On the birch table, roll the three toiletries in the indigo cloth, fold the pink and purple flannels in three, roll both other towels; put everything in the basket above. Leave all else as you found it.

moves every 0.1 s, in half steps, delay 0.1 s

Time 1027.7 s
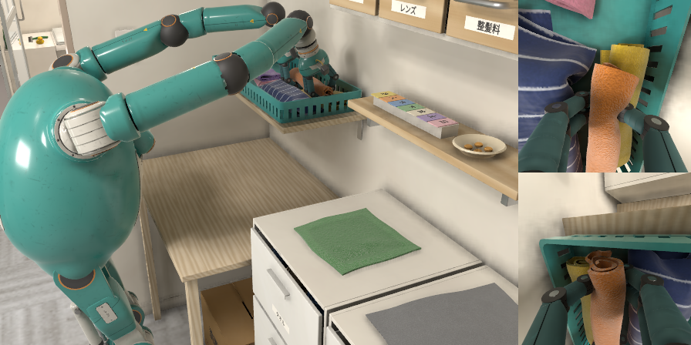C526 R547622627535591523416541466006t500487645i512510646m488509646e483585555 L533622662538591515585459535008t500515645i512489645m488490645e438580657

hold
hold
Rt500511495i500492497m500493497 L501500503501500498500t500485494i500509497
R503500499501500498500t500504498i500498499m500499499 Lt500489496i500506498m500506498
Rt500497501i500505501m500506501 Lt500497499i500499500m500499500
R501500498t500496501i500506501m500507501 L500498500501500498500t500502500i500495501m500494501
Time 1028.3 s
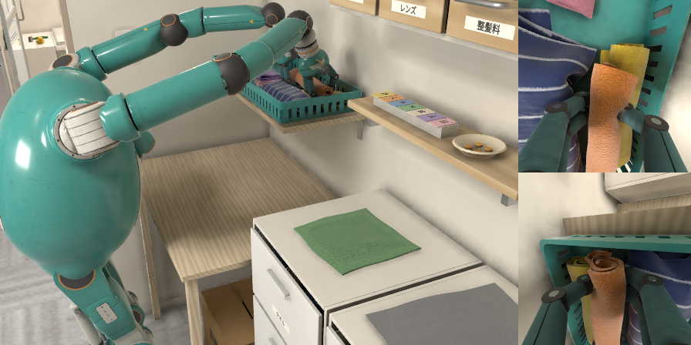C526 R548622627536590523416542466008t500486645i512511646m488511646e483585555 L534622662538591516584459535009t500515645i512489646m488490645e437579658

R500498500t500495501i500507501m500507501 Lt500504500i500493501m500492501
R499496502501500498500t500495500i500506500m500507500 L500496500t500505500i500494501m500493501
R497494501t500495500i500504500 L500494500t500505500i500494500m500493500
R498494499 L499492497t500504500m500494500
R498492499t500497500i500503500m500503500 L499492497t500504500i500497500m500493500
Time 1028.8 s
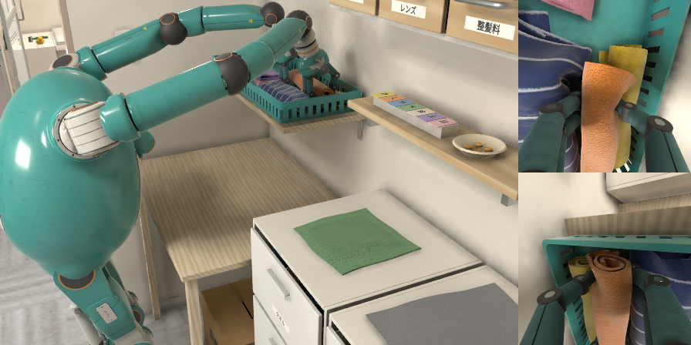C526 R548621627537590523416543466024t500479646i512520647m488520647e483585554 L533621662539591516584458534024t500521646i512480647m488480647e437578659

R497492501 L498492499t500502500i500498500m500494500
R498490499t500497500i500504500m500503500 L498492499t500504500i500496500m500493500
R496490498t500497500m500503500 L496490498i500497500
R496488498t500497500i500503500 L496488498t500504500i500496500m500494500
R496486498t500496500i500504500m500504500 L496488498t500503500i500496500
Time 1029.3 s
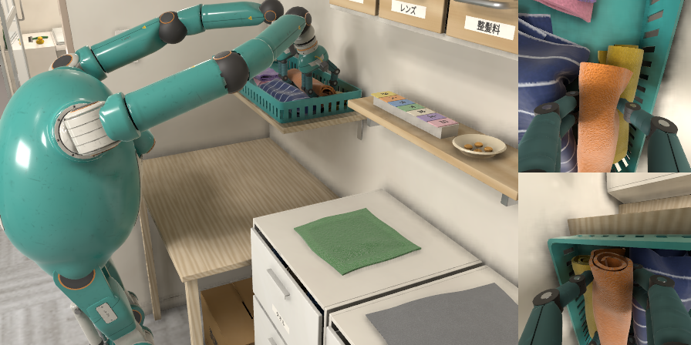C526 R547619626537590523416543466031t500475646i512524647m488524647e483583554 L533619662539591516584458534035t500526646i512476647m488472647e436577659

R496486498 L496488498t500504500i500495500
R496490498t500495500i500505500m500505500 L496490498501500498500t500504500m500499500
R498492499 L498492499m500501500
hold
L500498500
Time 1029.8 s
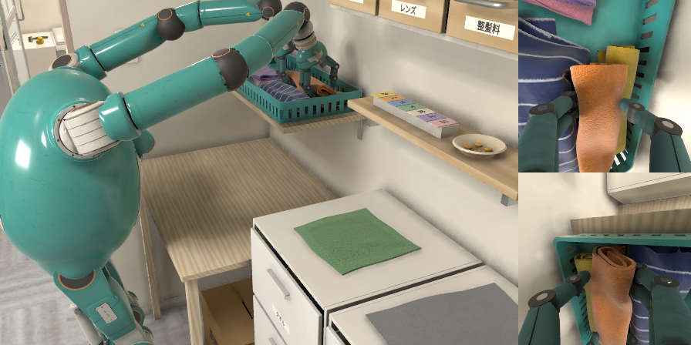C526 R546616626537590523416543466042t500470646i512529647m488529647e482582554 L532616661540590516584457534044t500531646i512471647m488469647e435575659

hold
hold
hold
hold
hold
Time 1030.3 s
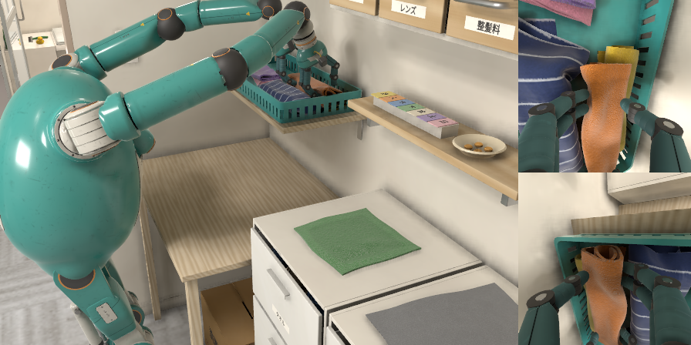C526 R546616626537590523416543466044t500469646i512530647m488530647e482582554 L532616661540590516584457534044t500531646i512470647m488470647e435575659

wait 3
Li500499500
R498498499t500498500i500502500m500502500 L500498500t500502500i500498500m500498500
R498496499501500498500t500497500i500503500m500503500 L498496499t500504500i500496500m500497500
R496492498t500497500e499488493 L496492498t500503500
R495488497t500497500i500503500m500503500 L495488497t500503500i500496500m500497500
R495486497t500497500i500503500m500503500 L493486497501498498500t500503500m500497500
R494488499t500497500i500503500m500503500 L494488499i500497500m500497500
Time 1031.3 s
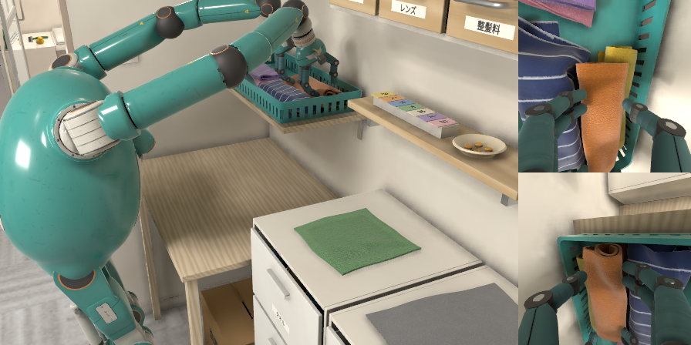C526 R545613625537590524417544466051t500465646i512533647m488533647e482580552 L531613661540590517583457535052t500535646i512466647m488466647e434573660

R492486498501500498500 L494486499
R493484497t500498500i500502500m500502500 L495484497t500502500m500498500
R493482497 L494482495501502498500
R495480497501500498500 L493480497
R494476499 L494476499502500496500
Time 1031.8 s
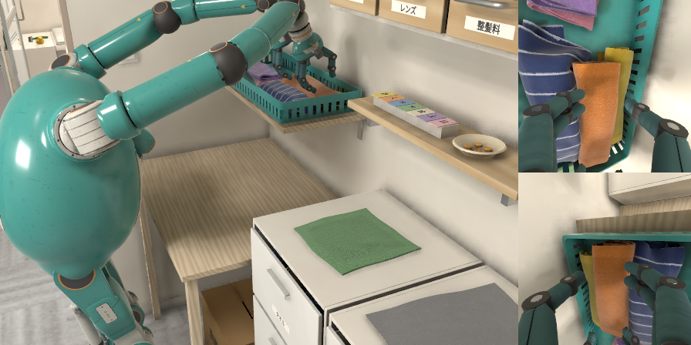C526 R543609625539589524417545467056t500463646i512536647m488536647e482578550 L529609660541590517583455534056t500537646i512464647m488464647e432570661

R495474497500500496500 L496474498
R496478498501500494500 L496476498502500496500
R499482497 L498482499501500494500
R498490499501500498500 L499490502
hold
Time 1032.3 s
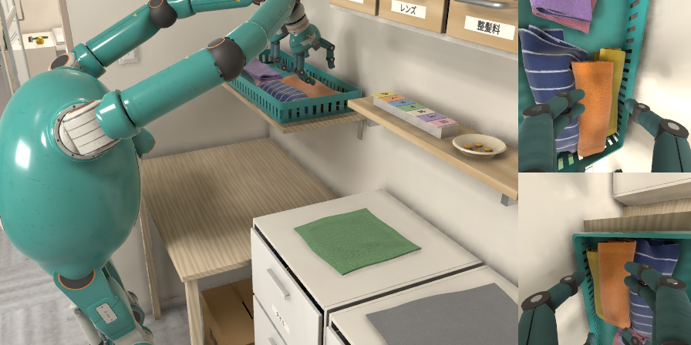C526 R542603624542587525419548467056t500463646i512536647m488536647e481575549 L528603660545588518581452534057t500538646i512464647m488464647e430566662

hold
R503500499
hold
hold
hold
hold
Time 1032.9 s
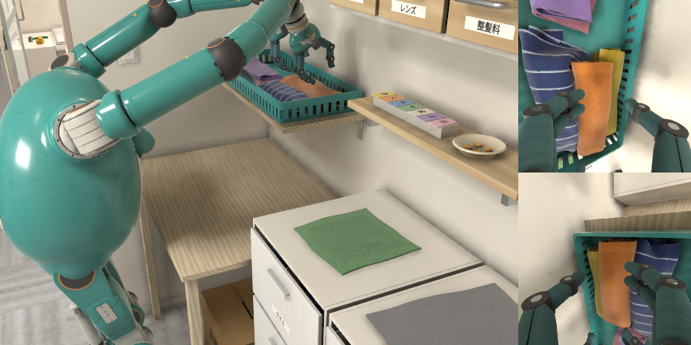C526 R543603624542587525419548467056t500463646i512536647m488536647e481575549 L528603660545588518581452534057t500538646i512464647m488464647e430566662

L494498508501500498500
L487496518503500495500
L478492532503500495500
L471492542503500495500
L469492547503500495500
L468496549503500495500
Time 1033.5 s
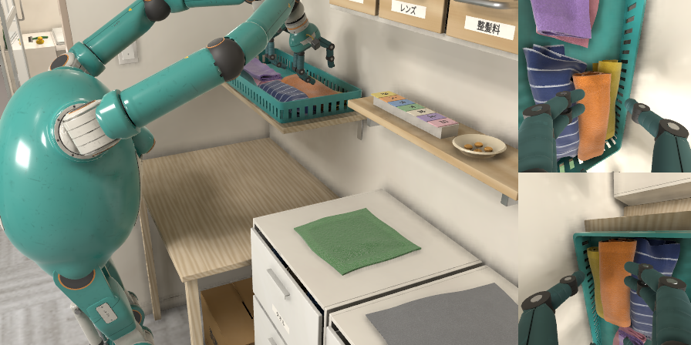C526 R543603624542587525419548467056t500463646i512536647m488536647e481575549 L523602668549585520579447532057t500538646i512464647m488464647e421561673

L468498553503500495500e457482544
L469500556502500496500
L467500560502500496500
L469502561502500496500
L477500549502500496500
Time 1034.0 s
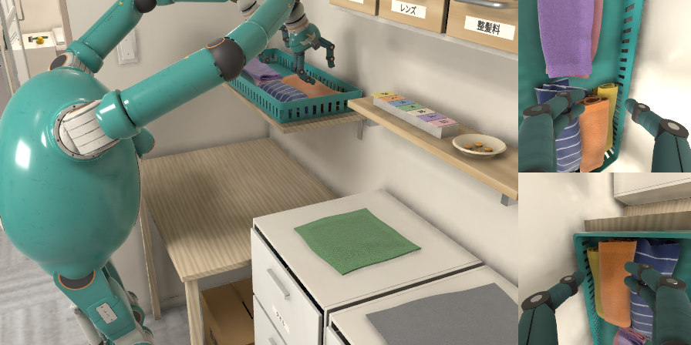C526 R543603624542587525419548467056t500463646i512536647m488536647e481575549 L514601683553582522576443531057t500538646i512464647m488464647e409558686

L485500533502500496500
L492500516
hold
hold
hold
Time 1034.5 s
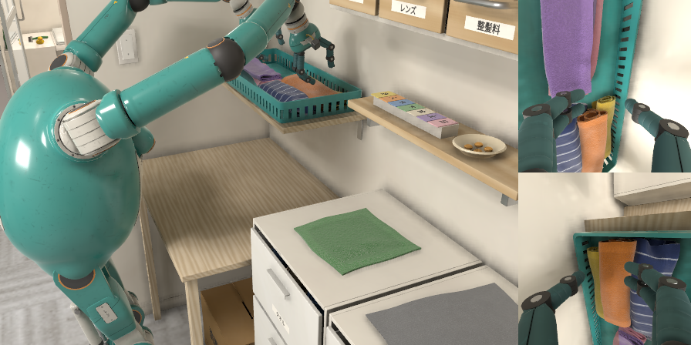C526 R543603624542587525419548467056t500463646i512536647m488536647e481575549 L512601689554581522575441531057t500538646i512464647m488464647e406558689

R493494497501500498500t500496500i500504500m500504500 L495496497t500503500i500496500m500496500
R485488495 L486490496499500502500t500504500
R474480490502500496500t500493500i500507500m500507500 L477482493498500504500t500506500i500493500m500493500
R465474486502500496500t500497500i500503500m500503500 L469478490498500504500t500503500i500496500m500497500
R459470483502500496500t500493500i500507500m500507500 L462476486498500504500t500507500i500493500m500493500
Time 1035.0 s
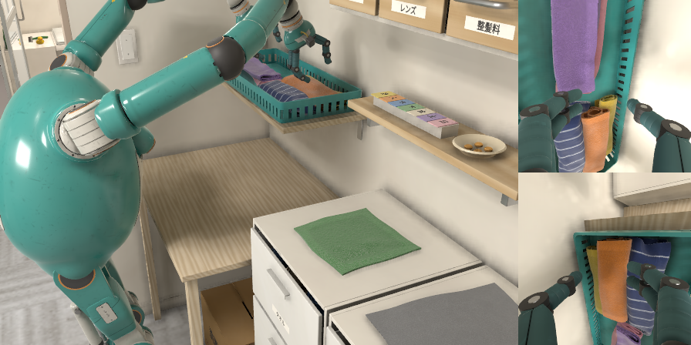C526 R537599622544586526420551467067t500457646i512541647m488541647e481573543 L507598688553582522576443531067t500542646i512459647m488459647e403556690

R455472483502500496500t500496500i500504500m500504500e492474461 L458478487498500504500t500504500i500496500m500496500
R454480480t500492500i500509500m500509500 L458482487498500504500t500508500i500492500m500492500
R452484480501500498500t500496500i500504500m500504500 L458488487498500504500t500504500i500496500m500496500
R452494480t500492500i500509500m500509500 L457494484t500509500i500491500m500491500
R449498480t500496500i500504500m500504500 L453498482499500502500t500503500i500497500m500496500e465486508
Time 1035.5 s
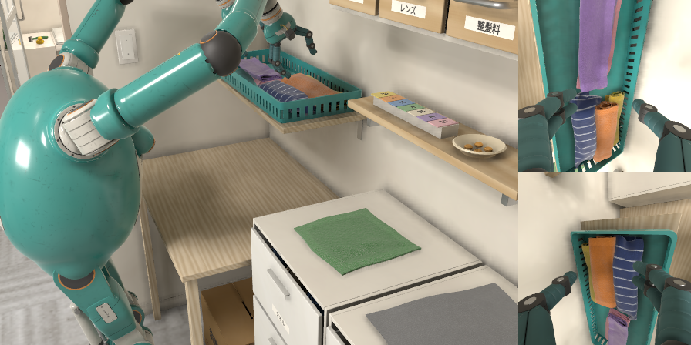C526 R524594617547584527422554468082t500450646i512549647m488549647e480568532 L495594684551584520577445532082t500550646i512451647m488451647e394553692

R442502477499500502500t500491499i500509499m500509499 L445500481498500504500t500509500i500491500m500491500e458486509
R437504474498500504500t500497499i500503499m500503499 L440502478t500502500i500497500m500497500
R432500475t500491500i500510500m500510500 L436500476499500502500t500510500i500490500m500490500
R431506474t500499500i500502500m500502500 L436506476500500504500t500502500i500498500m500498500
R435504474499500502500t500491500i500509500m500509500e489488468 L438504477t500510500i500490500m500491500
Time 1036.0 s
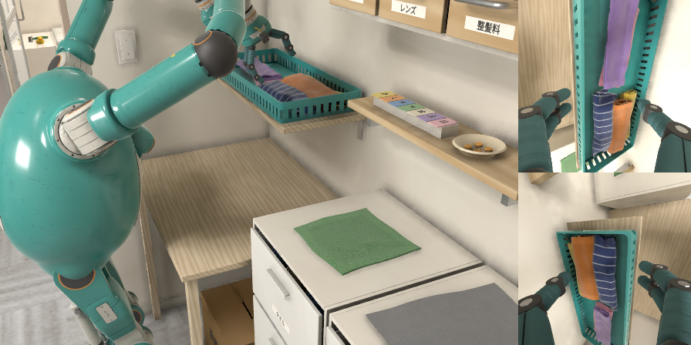C526 R507594610546585527421553468102t500440646i512559647m488559647e478566522 L478595678549585520578447532102t500560646i512441647m488441647e381551696

R440504474498500504500t500498500i500501500m500501500e488486474 L442504477498500504500t500502499i500498499m500498499
R446504479t500490500i500510500m500510500e491490478 L449504480t500510499i500490499m500490499
R455504483t500498500i500502500m500502500 L457502484498500504500t500502500i500498500m500497500
R468502487499500502500t500491500i500509500m500509500 L470500488t500510500i500490500m500490500
R480500491t500493500i500508500m500508500 L481502493t500506501i500492500m500492500
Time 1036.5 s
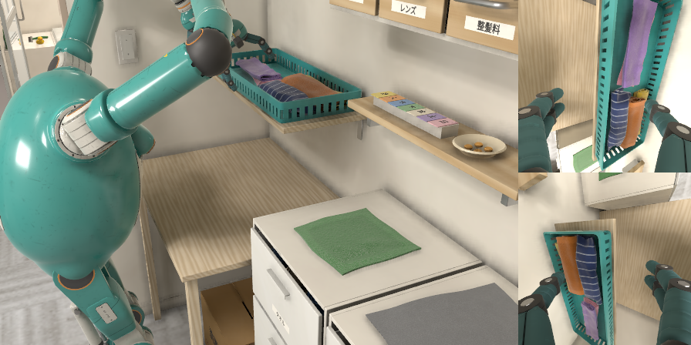C526 R493595604545586526421551468116t500433646i512566647m488566647e475563517 L465595673547586519579449533118t500568646i512433647m488433647e373551698

R491500496t500492500 L490502498499500502500t500507500
R497500501499500502500
hold
hold
hold
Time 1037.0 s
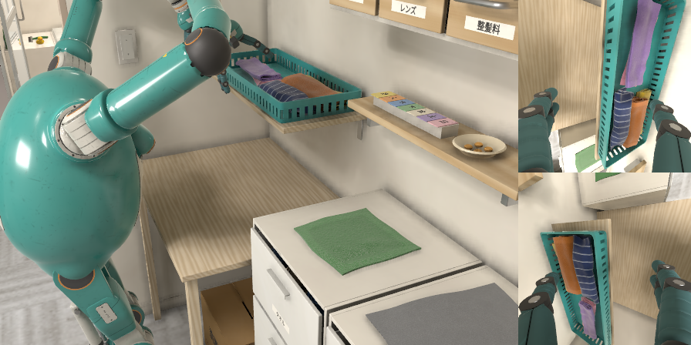C526 R492596604544586526420550468126t500425646i512574647m488574647e475563517 L464596672547586519580450533126t500575646i512426647m488426646e372551699

hold
hold
R500500500
hold
hold
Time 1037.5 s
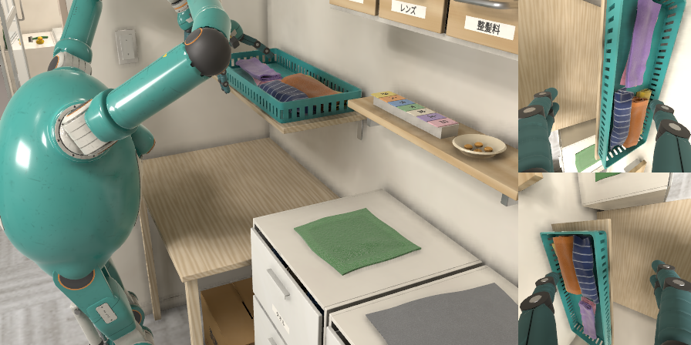C526 R492596604544586526420550468126t500425646i512574647m488574647e475563517 L464596672547586519580450533126t500575646i512426647m488426646e372551699

hold
hold
hold
hold
hold
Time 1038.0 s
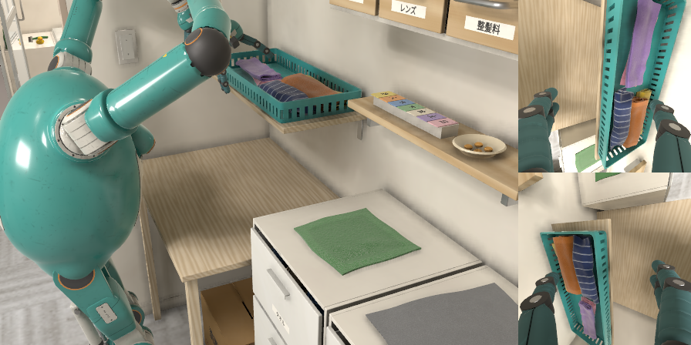C526 R492596604544586526420550468126t500425646i512574647m488574647e475563517 L464596672547586519580450533126t500575646i512426647m488426646e372551699

done
